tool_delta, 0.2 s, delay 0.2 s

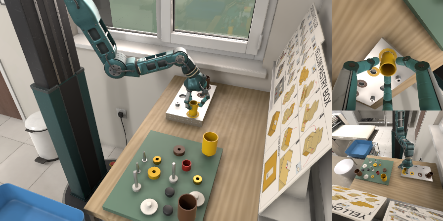R 122 706 959, 0 100 0, -99 0 15, 45, tips 0 -31 152, 27 15 152, -27 16 153. Base. Camera 810, 0 61 79, 100 1 0

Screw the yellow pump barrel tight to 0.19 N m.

R501501501500500500491t500504500i496498500m505497500 B500500500
